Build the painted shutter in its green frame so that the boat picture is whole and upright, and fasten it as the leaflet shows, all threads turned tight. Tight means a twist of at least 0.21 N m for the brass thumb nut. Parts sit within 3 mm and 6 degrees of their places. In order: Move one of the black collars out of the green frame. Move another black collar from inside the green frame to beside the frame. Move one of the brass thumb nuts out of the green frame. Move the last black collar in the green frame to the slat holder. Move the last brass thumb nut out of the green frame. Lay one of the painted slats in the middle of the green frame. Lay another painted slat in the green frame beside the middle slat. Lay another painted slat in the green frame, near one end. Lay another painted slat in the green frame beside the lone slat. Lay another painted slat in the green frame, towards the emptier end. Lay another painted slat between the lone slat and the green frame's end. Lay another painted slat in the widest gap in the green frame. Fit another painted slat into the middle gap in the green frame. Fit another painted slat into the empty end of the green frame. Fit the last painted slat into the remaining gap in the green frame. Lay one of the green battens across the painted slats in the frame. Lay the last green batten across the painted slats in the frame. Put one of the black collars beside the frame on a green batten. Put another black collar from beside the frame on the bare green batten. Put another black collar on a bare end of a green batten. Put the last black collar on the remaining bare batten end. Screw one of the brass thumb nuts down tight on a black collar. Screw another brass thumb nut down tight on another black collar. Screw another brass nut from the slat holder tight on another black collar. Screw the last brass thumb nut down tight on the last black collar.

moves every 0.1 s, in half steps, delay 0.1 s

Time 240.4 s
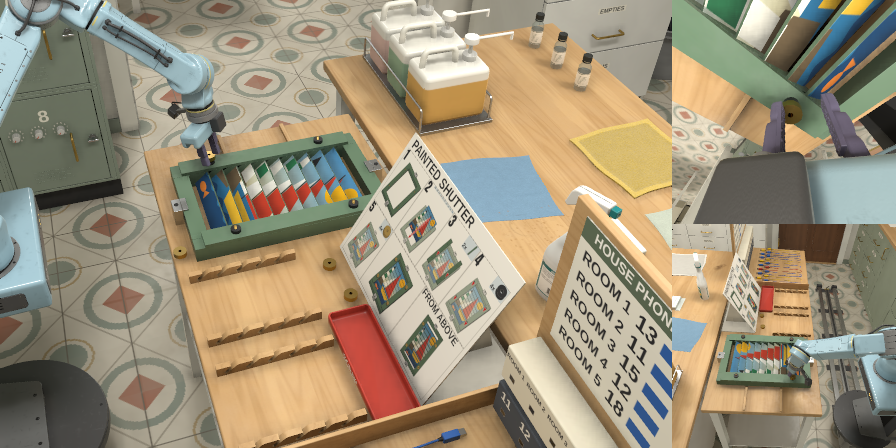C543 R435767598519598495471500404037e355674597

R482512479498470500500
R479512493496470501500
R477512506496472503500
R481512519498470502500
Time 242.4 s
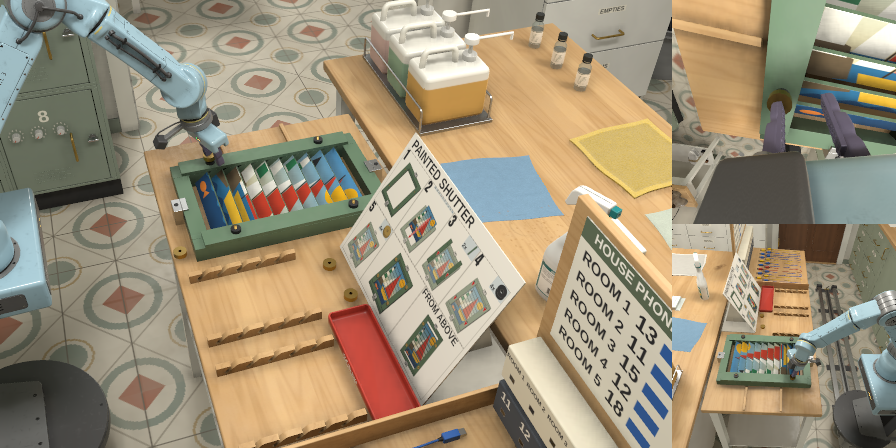C543 R431767599514598513571499430037e365663575

R481498517
R482500511
R492506503
R500514500
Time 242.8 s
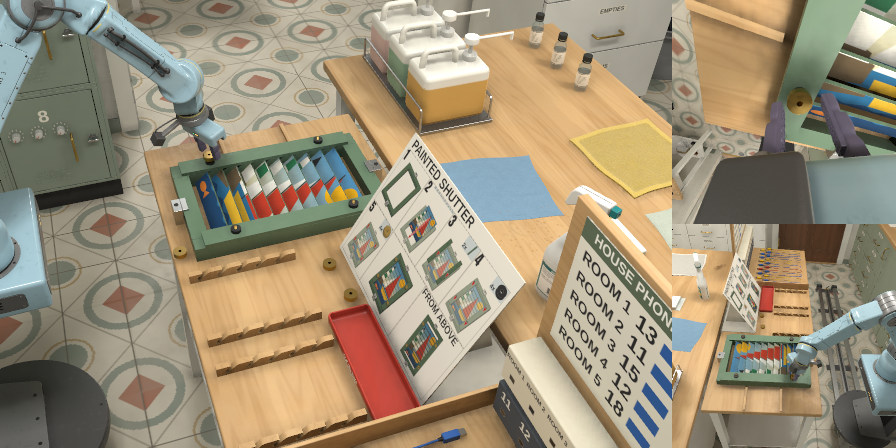C543 R428767602513598514575499434037e364662575

R500516500
R503512495e505506505
R507506493e503506504
hold
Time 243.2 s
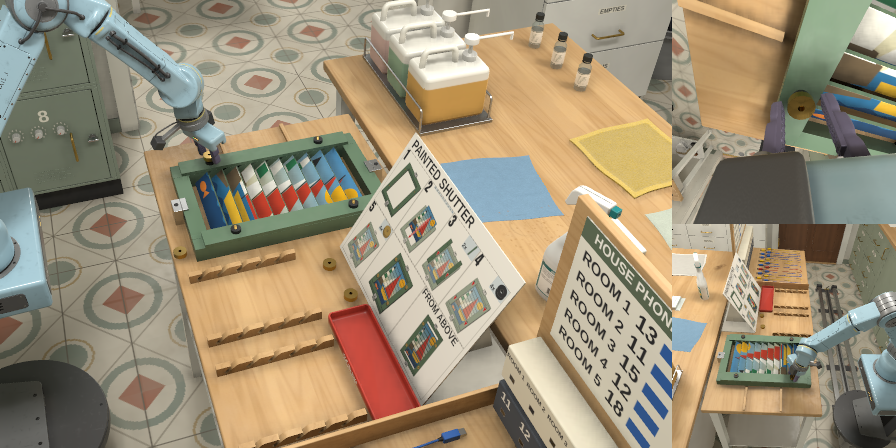C543 R428770602513598514575500433037e365664576

hold
hold
R502500498500498498463
hold
R502500498500500500500
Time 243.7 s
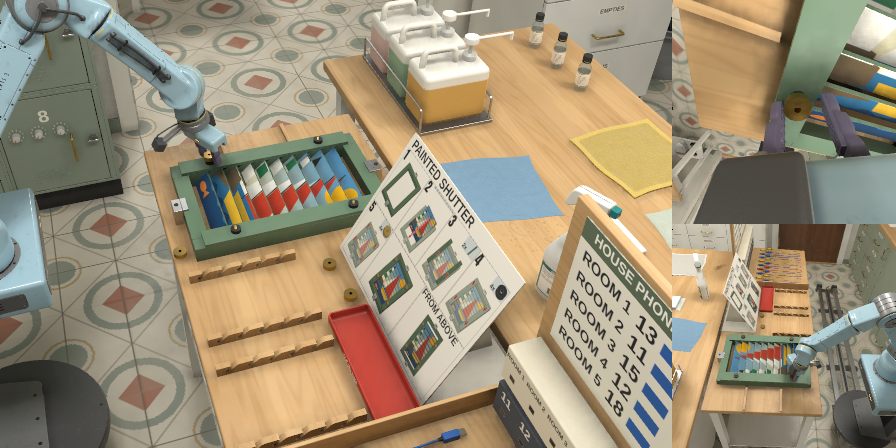C543 R428770602513598514575499434037e365664576

hold
hold
hold
hold
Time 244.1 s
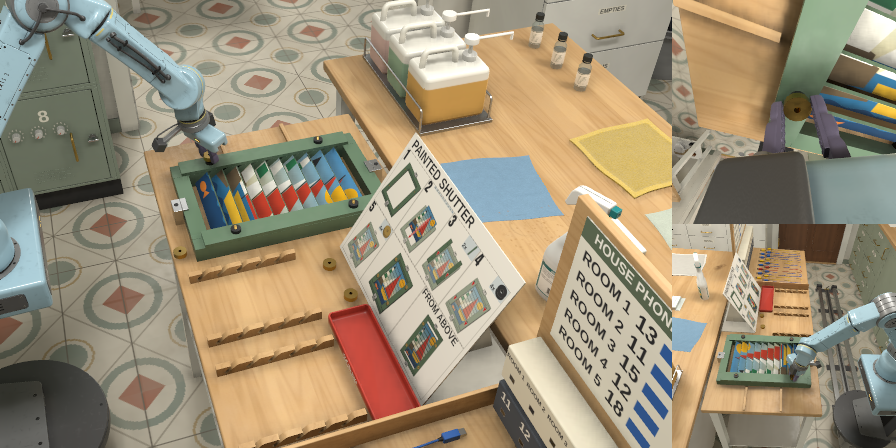C543 R428770602513598514575499434027e365664576

hold
R504500499500516500500
R504500501500532500500
R506500501500538500500
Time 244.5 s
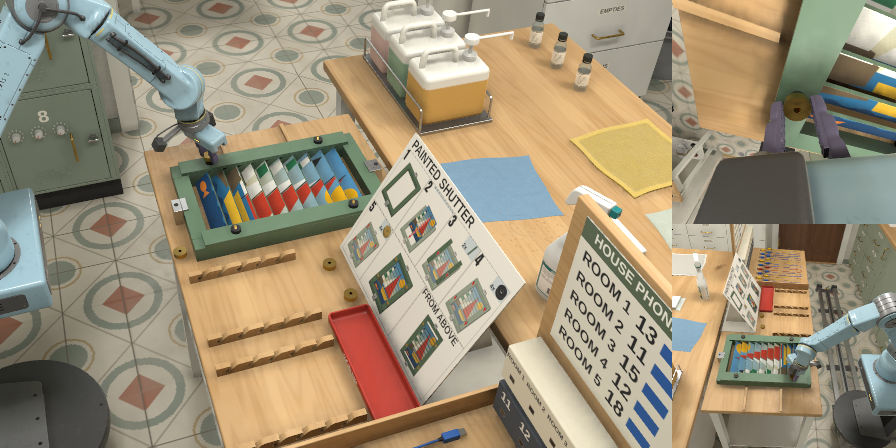C543 R429770602514598513570500428027e364664578

R506500501500538500500
R506500501500538500500
R504500501500534500500
R502500502500522500500
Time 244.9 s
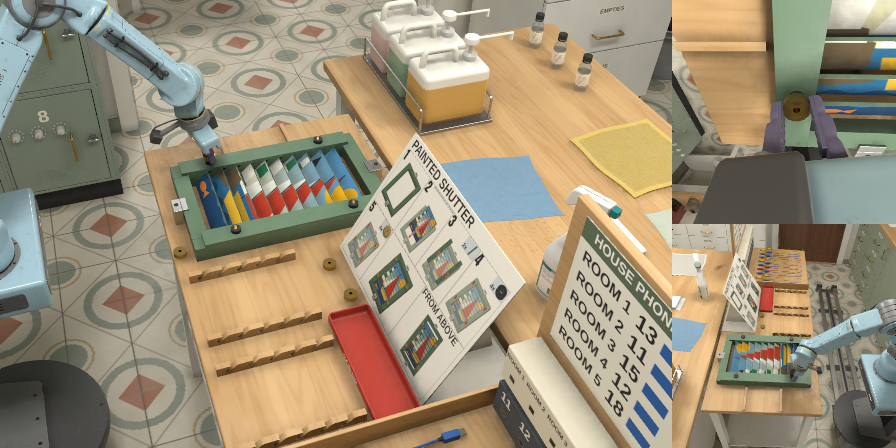C543 R430770602517598509548500412026e361666583

R502500500
hold
hold
R502500500500522500500
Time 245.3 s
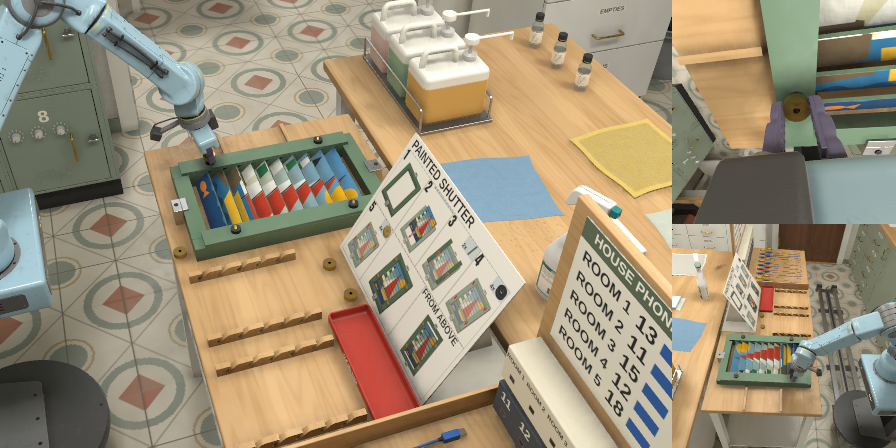C543 R430770602518598508543500410025e361666584

R504502501500538500500
R506502501498544500500
R504502499500540500500
R502500500500526500500
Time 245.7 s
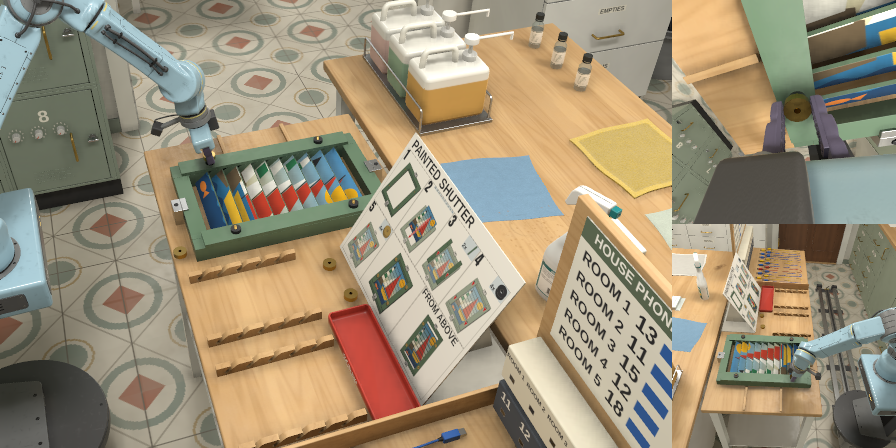C543 R431770603519598503521499402027e358669590

hold
hold
R502500498500502500510
hold
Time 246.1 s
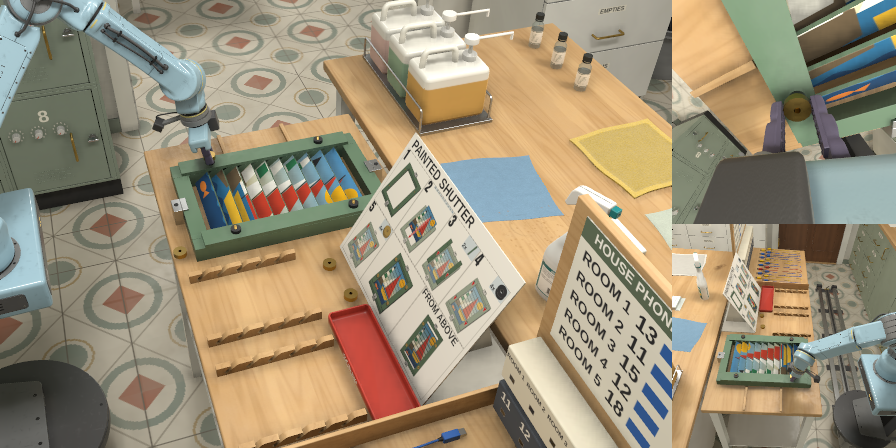C543 R431770603519598502514499401027e357670591

hold
hold
R502496498
R500476500
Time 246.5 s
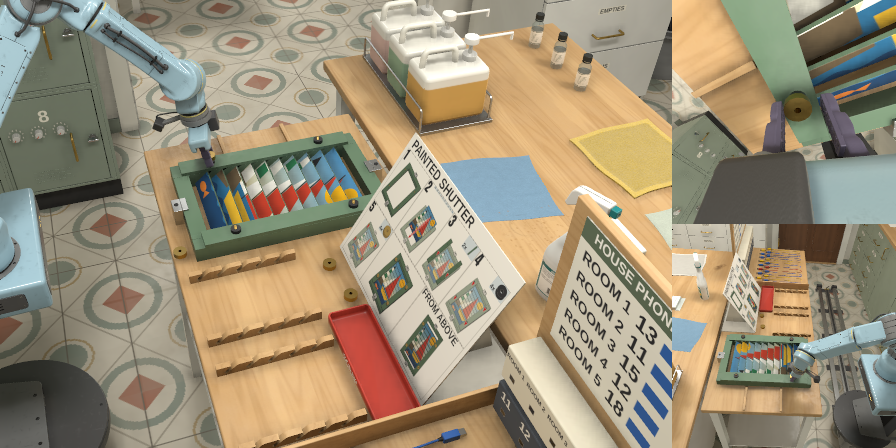C543 R431770603519598502513500401037e357670591

R499458494e479484495
R493464459498500502500
R487486419499500506500
R488502401500500510500
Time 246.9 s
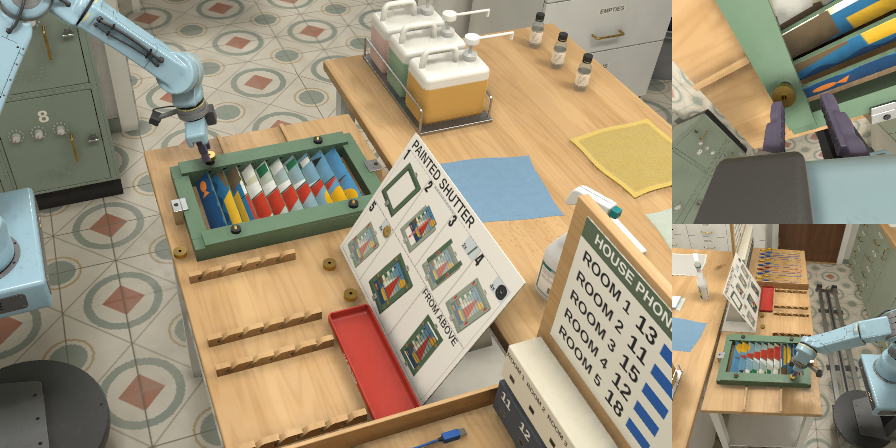C543 R430764597518598502513499401037e355666588

R485502397498500511500
R485500399497500509500
R487500399499500508500
R487502399500500510500
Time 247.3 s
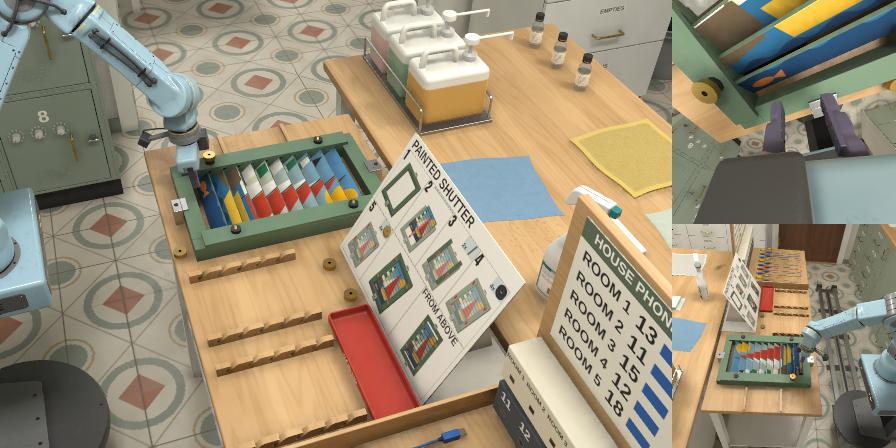C543 R426764571510599501513500401037e360659573

R485504399498500511500
R486508401497500509500
R488516405497500509500e529500465
R490536413499500508500e540512473
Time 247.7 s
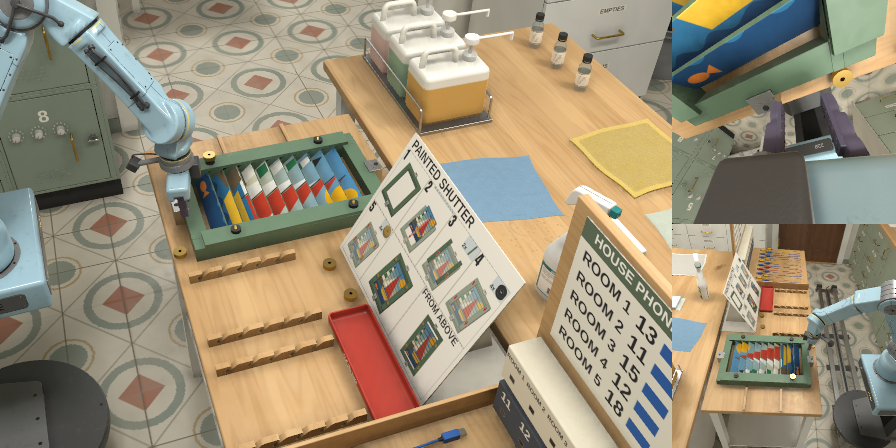C543 R423766549503600500513499401037e365658563

R491550431499500506500e547520476
R493546455
R496532474
R498516490
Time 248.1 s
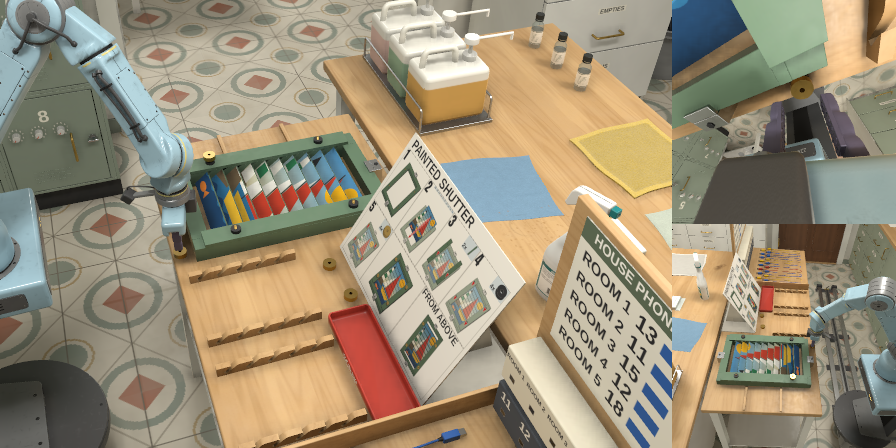C543 R422776538500600499513499401037e374661559

hold
hold
R500500500500500502500
hold
hold
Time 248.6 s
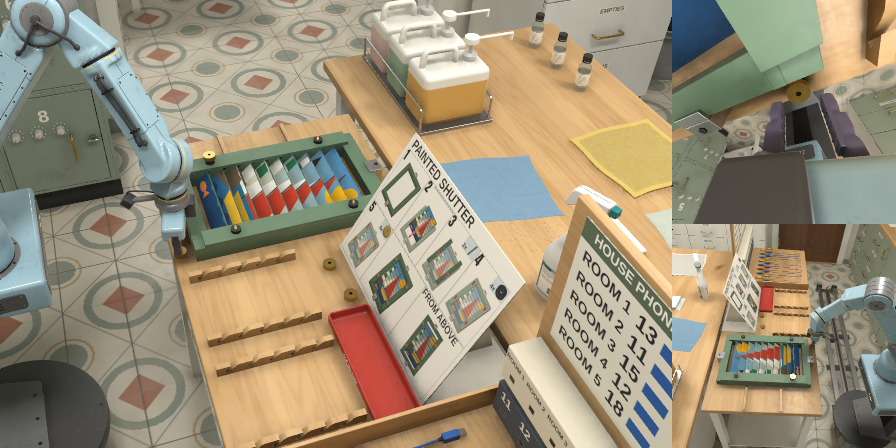C543 R422776537499600499513500401037e374662559

hold
hold
R500516500
R500532500500500498500
R502534500
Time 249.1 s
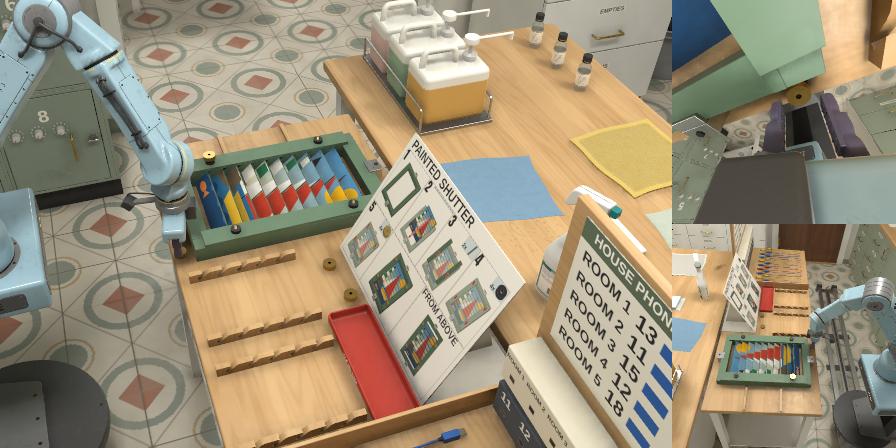C543 R422780538500600499513499401037e377663559

R500526498
R500516498
R501506496
hold
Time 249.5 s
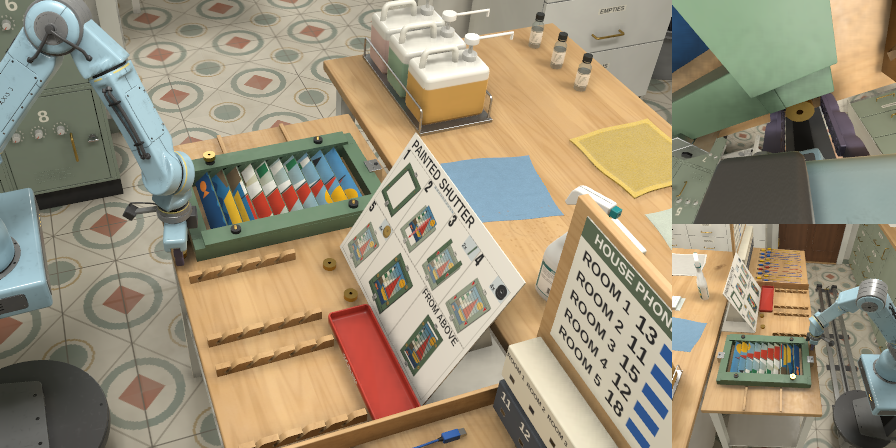C543 R422784537500600499513499401037e379665558

hold
hold
hold
R500500500500500500463
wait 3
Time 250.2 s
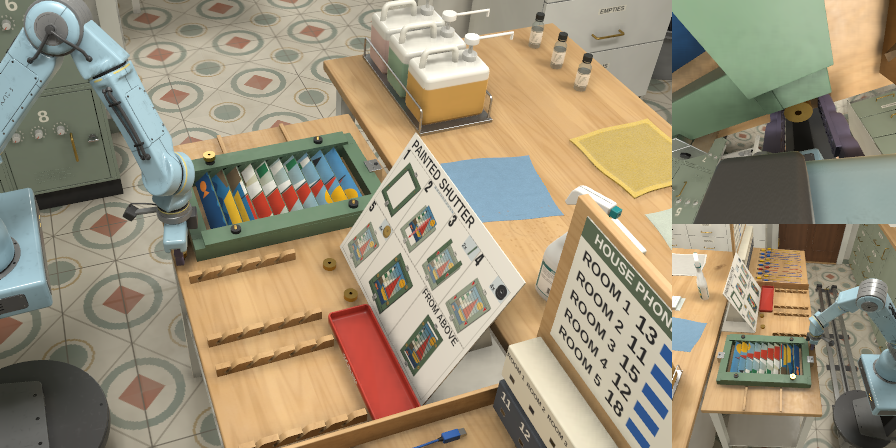C543 R422784537500600499513499401027e379665558

hold
hold
R500496500
R500476500
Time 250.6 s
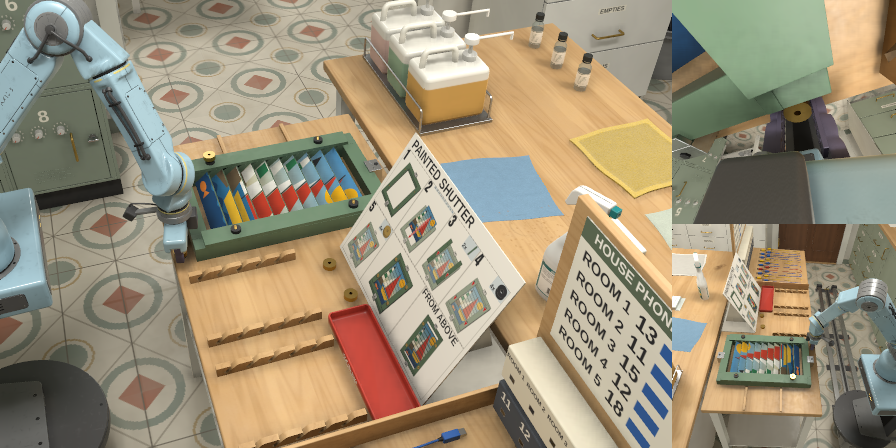C543 R422784537500600499513499401027e379665558

R502454502
R519430507
R543420513500502502500
R566432518500504502500e495502519
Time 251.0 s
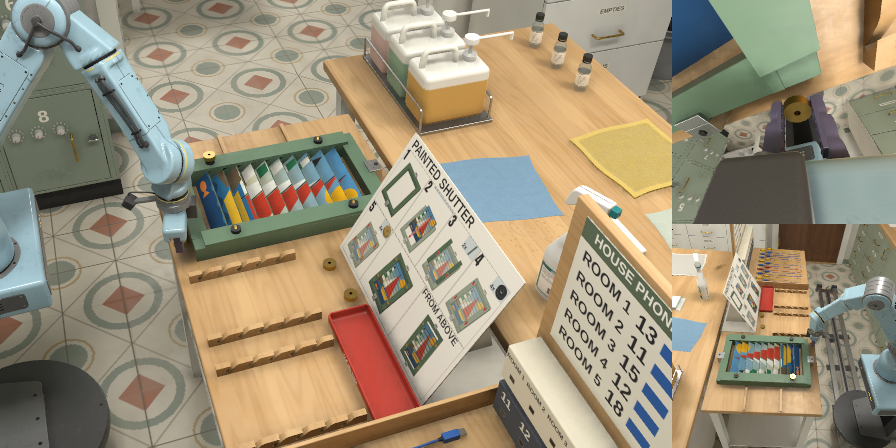C543 R425772538500600499512499401027e372660559

R583454523500504500500
R591482526
R589502524500504500500
R568512519
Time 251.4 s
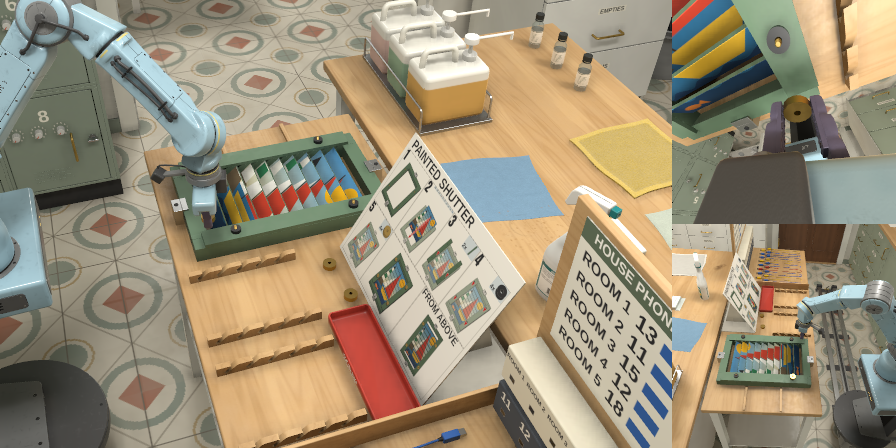C543 R443764543500600499510499401027e380667563

R540512512
R517506503
R506502501
hold
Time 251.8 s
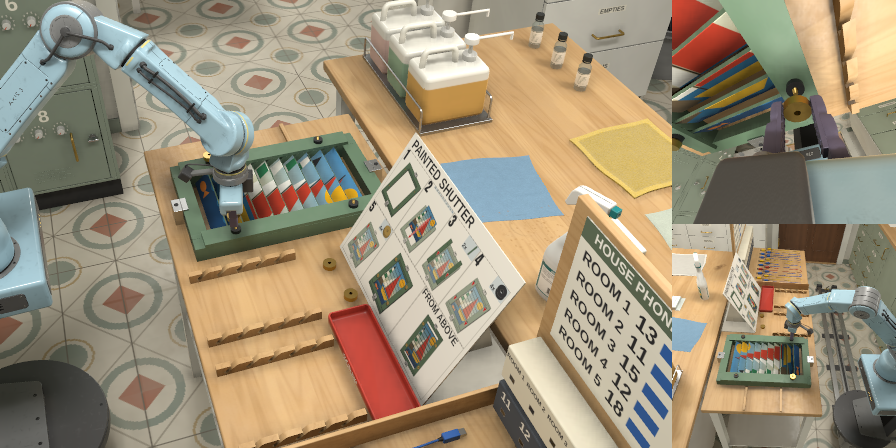C543 R451766545500600499509499400027e384671564

hold
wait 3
R498508500
R498516498
R500518498
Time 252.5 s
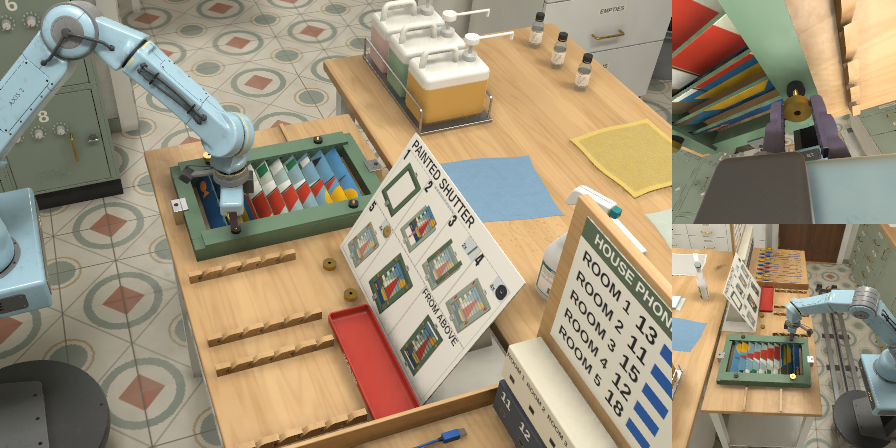C543 R451767545500600499509499400027e384671564

R500512500
R500508500500502498500
R500508500
R500506500500500500500
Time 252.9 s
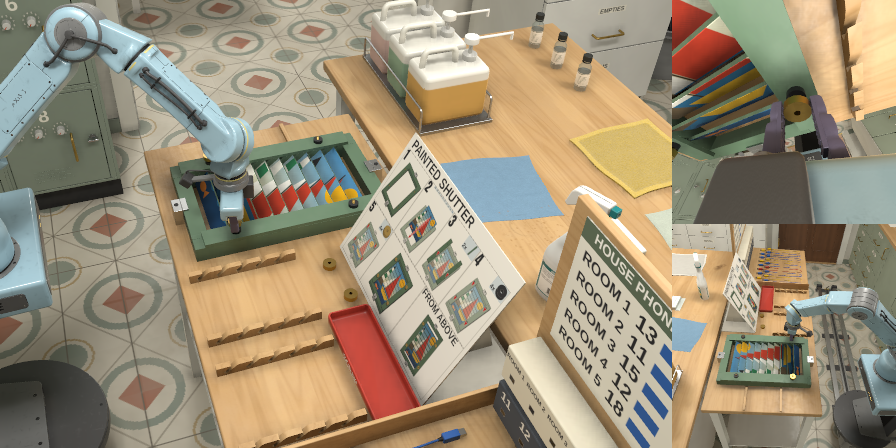C543 R451770545501600499508499400027e385673564

R500504500500502502500
R500502500500516500500
R502502502500532500500
R504502501500538500500
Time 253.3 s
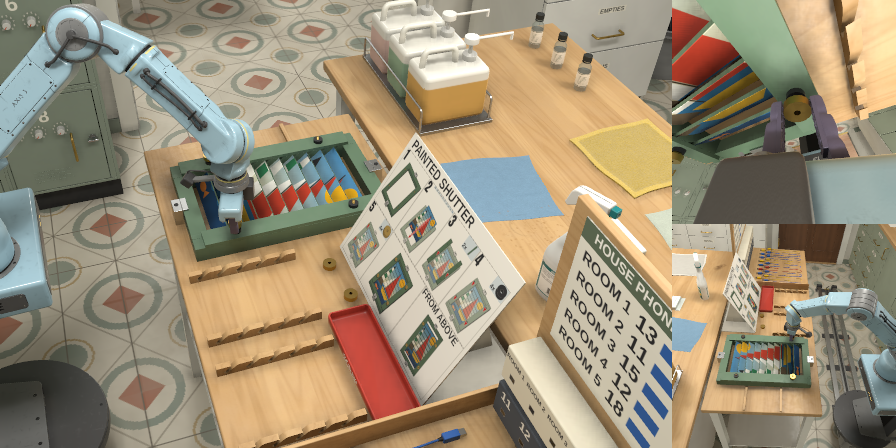C543 R451770545501600499496499400026e385674565

R504502499500540500500e503516520
R504502499500540500500
R504502499500540500500
R504502499500540500500
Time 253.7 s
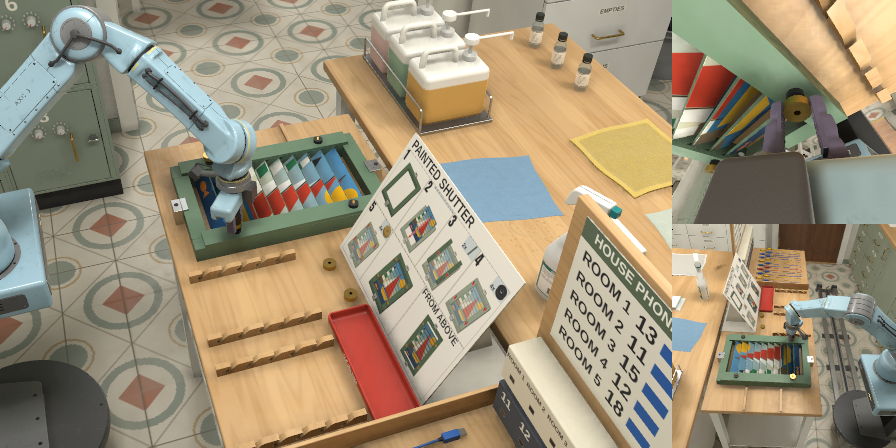C543 R452770545500600499470499405026e386676568

R504502499500538500500
R504502499500538500500
R504502499500536500500
R502498500500524500500
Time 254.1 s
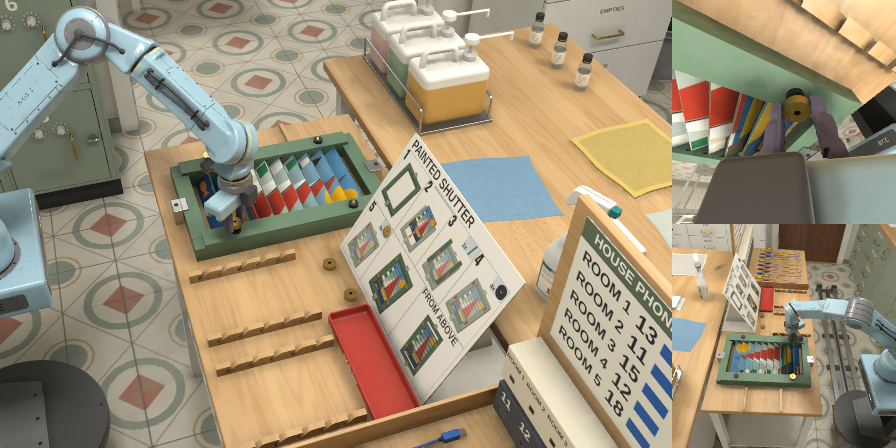C543 R453770544500600499444499417026e386678571

R500494500
hold
hold
R500494500500500500511
hold
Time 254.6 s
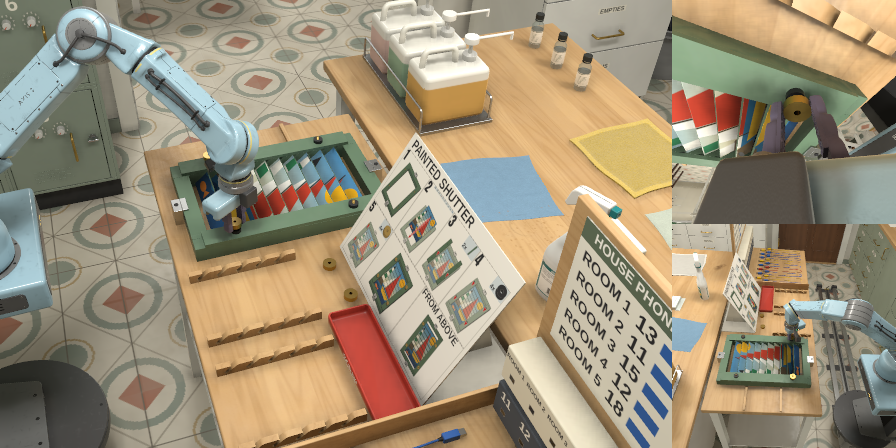C543 R453770544500600499438499421026e386679572

hold
hold
R500492502497500496500
R503482504490500487500e478492526
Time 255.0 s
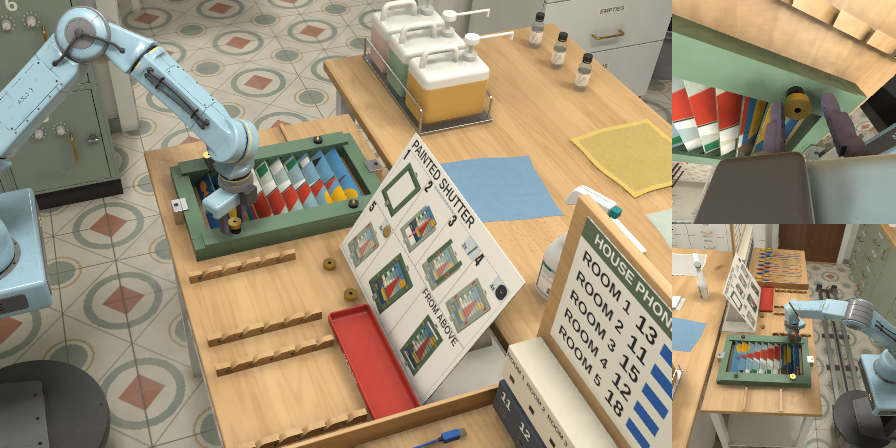C543 R453769544500600499438499421038e386679572

R504478499485500482500e471492533
R504486489485500480500e472492529
R501498484487500484500
R499512492
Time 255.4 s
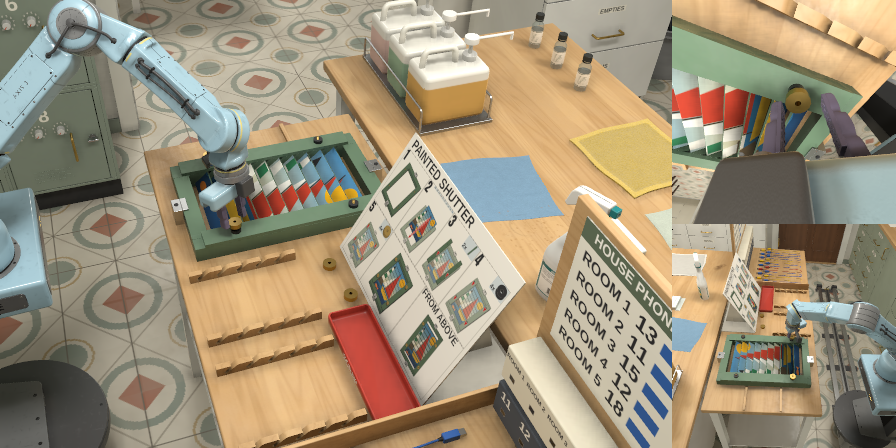C543 R454766543514598489438500421038e380677579

R501516492
R505510481
R501510471
R491512469
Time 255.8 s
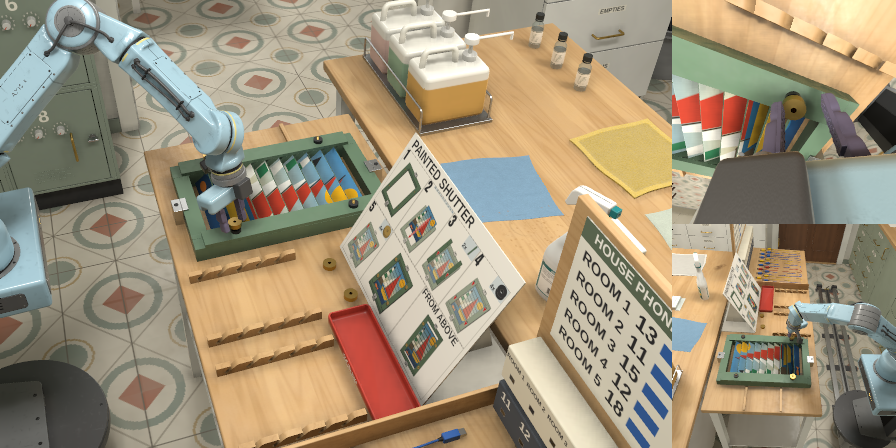C543 R454766541516598488438500421038e381677578

R480512477
R476512488
R476512500
R480512511
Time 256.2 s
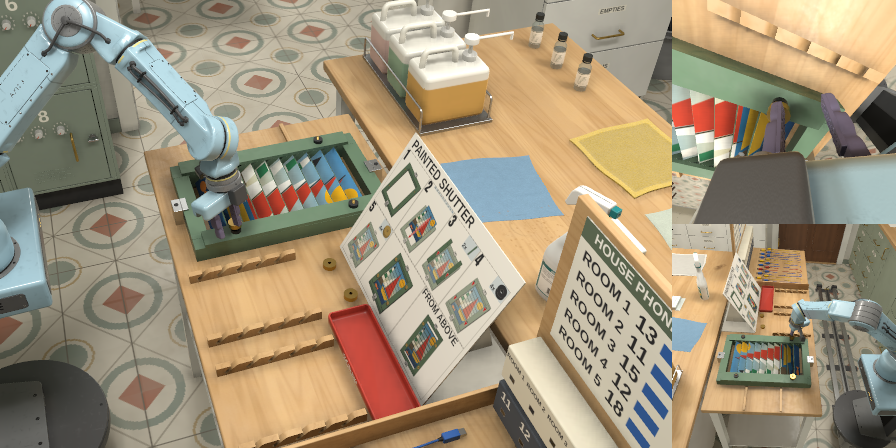C543 R451766538516598488438500421038e379674576

R491512520
R504512526
R518512523
R527512514
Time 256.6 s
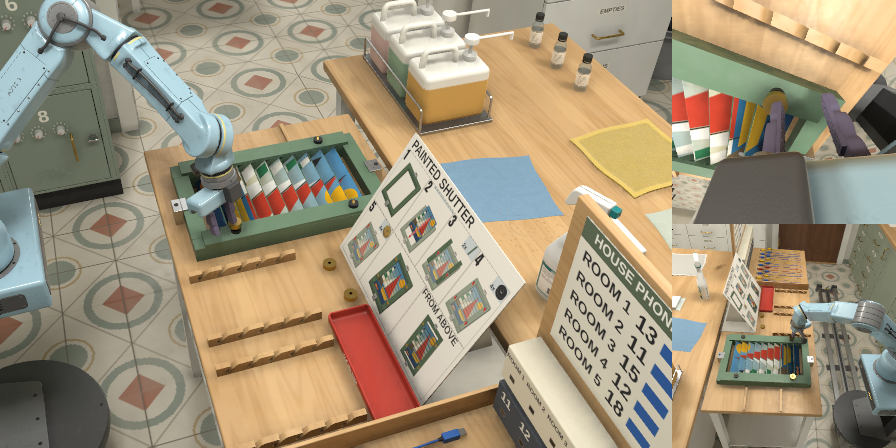C543 R450766541516598487438500422038e379675579

R526512498
R519512483
R508512474
R495512470
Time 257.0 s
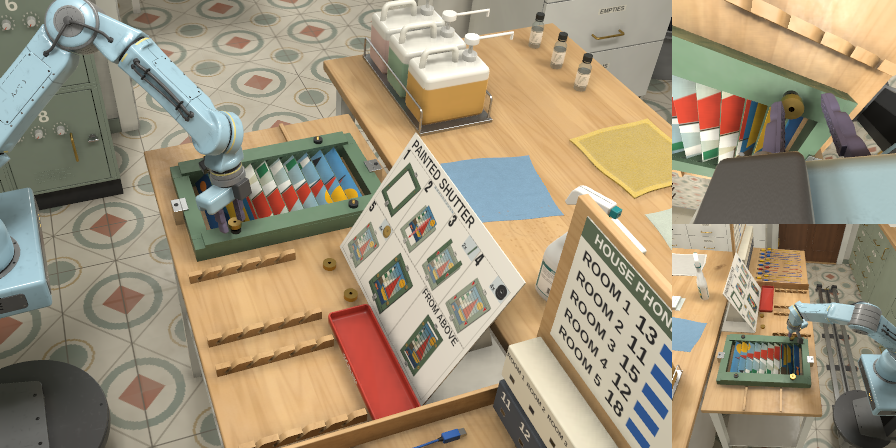C543 R454767541515598488438500421038e381677577

R482512477
R475512486
R475512498
R480512511
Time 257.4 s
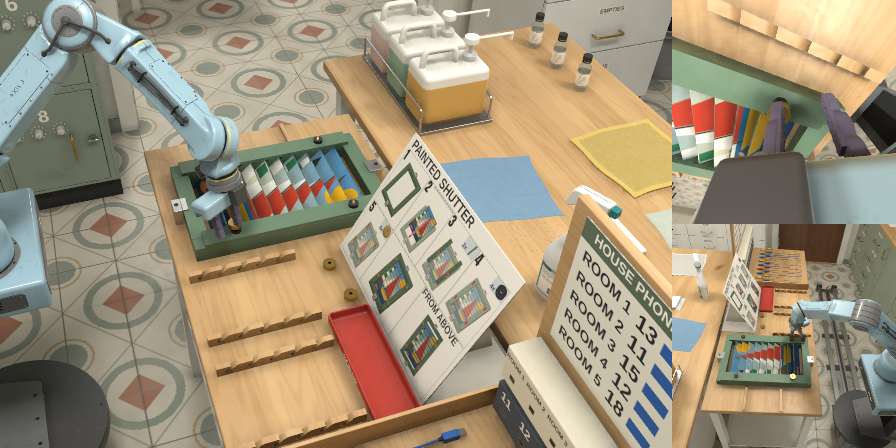C543 R451767538516598488438500421038e379674576

R491512520
R504512526
R518512521
R529512514
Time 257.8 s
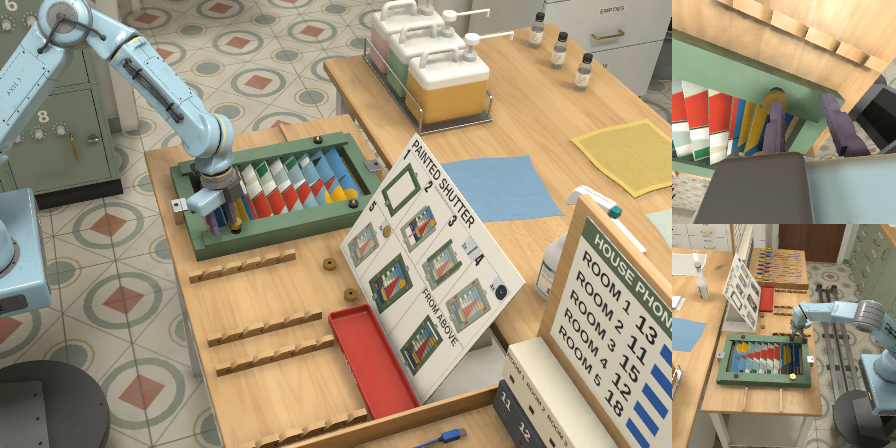C543 R450767541515598487438499422038e379675578

R526512498
R519512483
R508512474
R495512472e507502493
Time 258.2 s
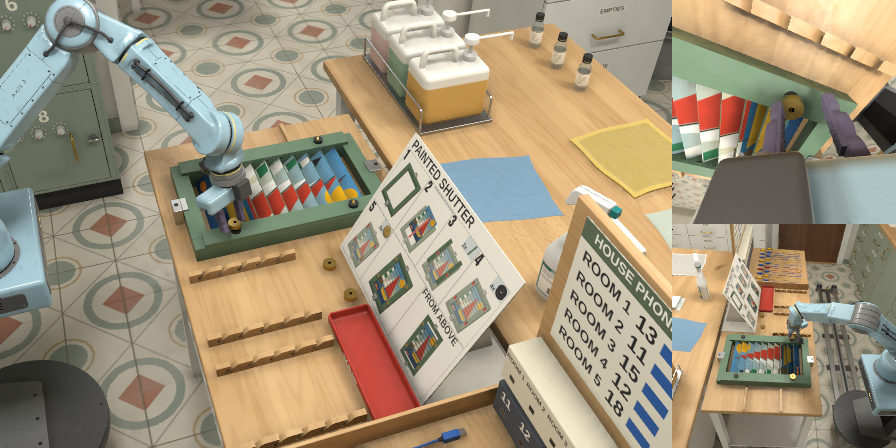C543 R454767540515598487438500421038e381676576

R482512477
R473512486
R476512500
R482512511
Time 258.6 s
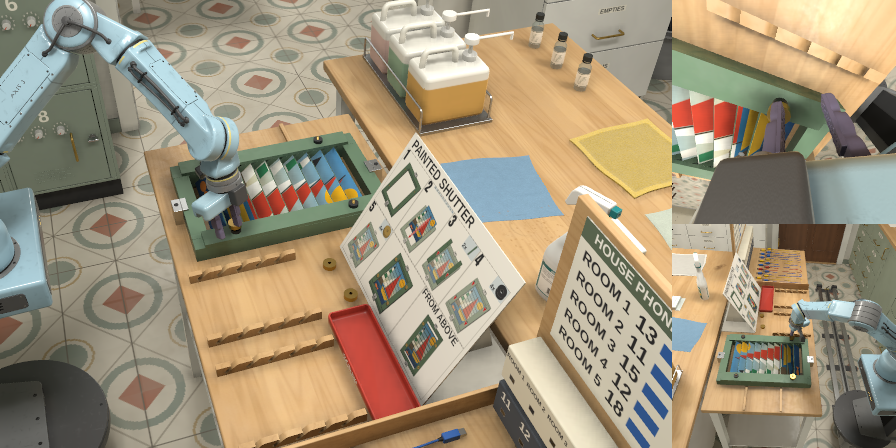C543 R451767538516598488438500421038e380674576

R491512520
R502512526
R516512524
R527512514
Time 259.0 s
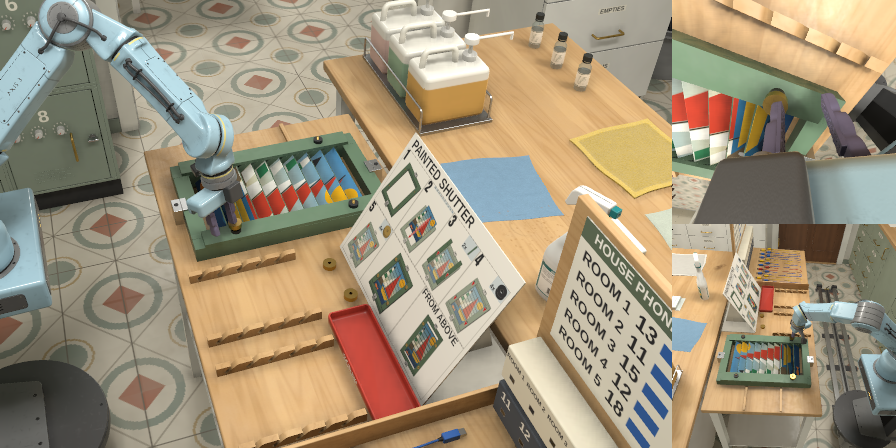C543 R449767540516598487438499422038e378675578

R528512497
R519512483
R508512474
R495512470
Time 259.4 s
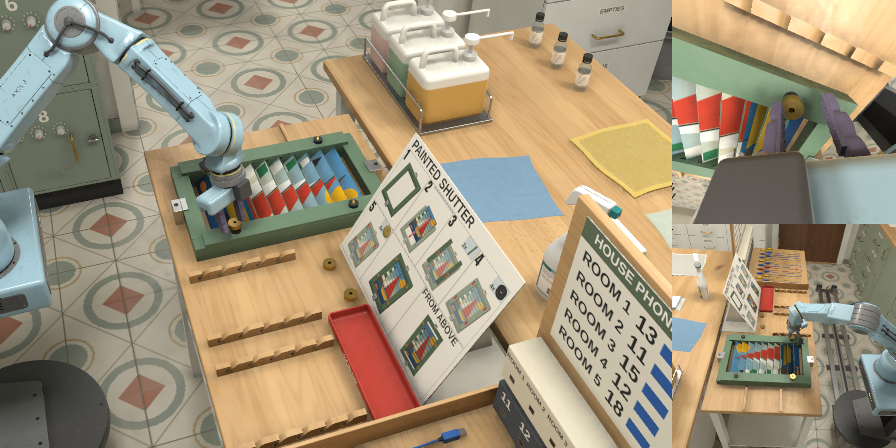C543 R454767541515598488438500421038e381677578

R484512474
R475512486
R474512500
R480512513
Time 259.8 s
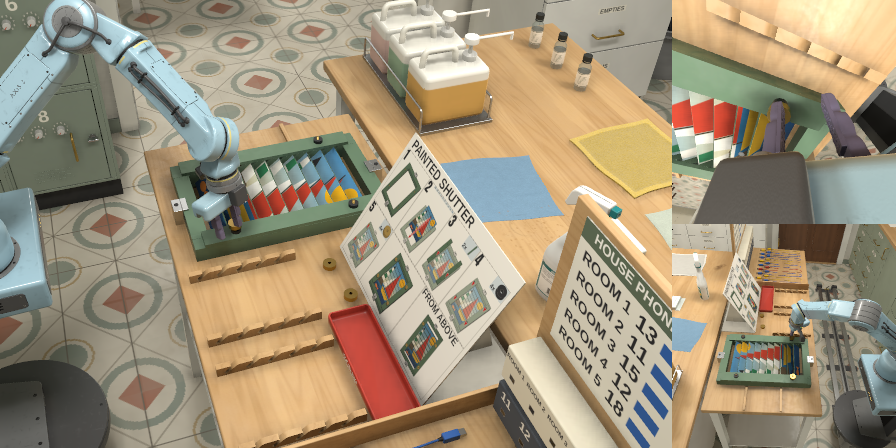C543 R451767537516598488438500421038e380674576

R491512520
R504512526
R518512523
R526512512
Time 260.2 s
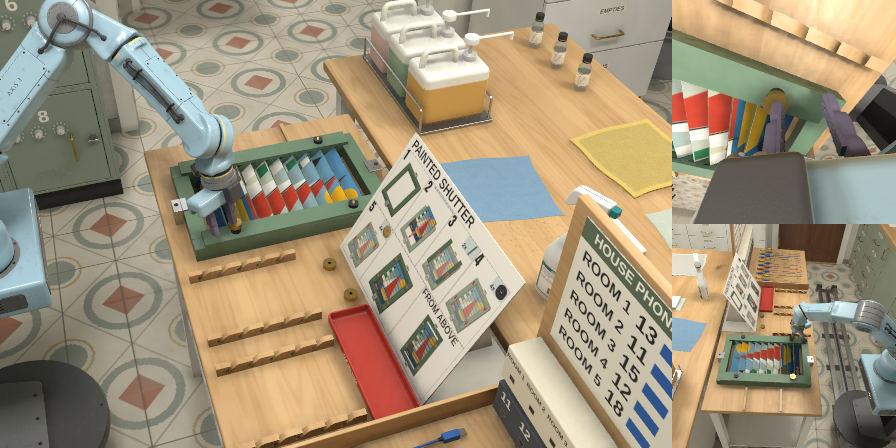C543 R449767540516598487438500422038e378675578

R526512496
R519512483e519516495
R508512474
R493512471
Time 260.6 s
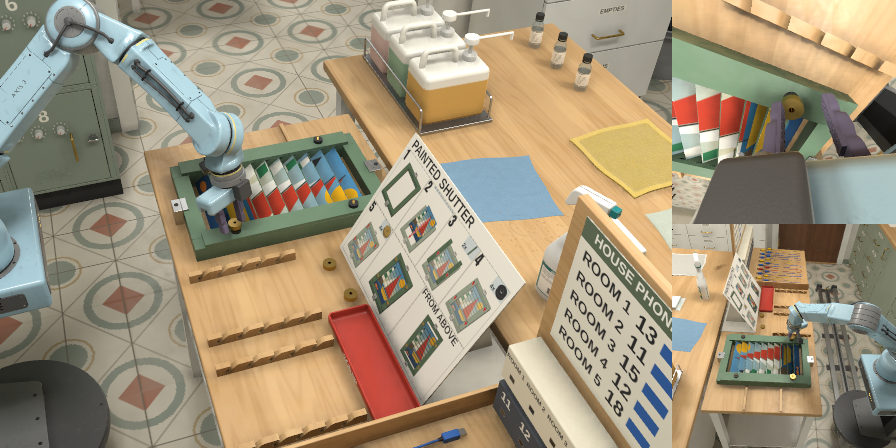C543 R454767541515598487438500421038e381677578

R482512475
R475512486
R475512498
R480512511
